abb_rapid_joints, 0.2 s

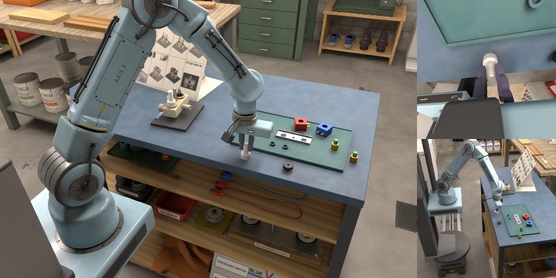R joints 22 33 -16 113 3 42 -63, 443 -265 41, -1 0 -100, 7 -100 0, 14. Torso joints 462. Base. Camera -338 -541 675, 72 36 -59, 42 -90 -3
MoveAbsJ [22.2,33.2,-16.3,112.7,3.4,42.2,-62.7], vmax, fine, tool0;
g_MoveTo 14.3;
Set_torso [462.1];
Set_base [0.0,0.0,0.0];

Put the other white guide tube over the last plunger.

MoveAbsJ [21.7,31.4,-17.0,112.0,1.7,44.9,-62.6], vmax, fine, tool0;
g_MoveTo 0.4;
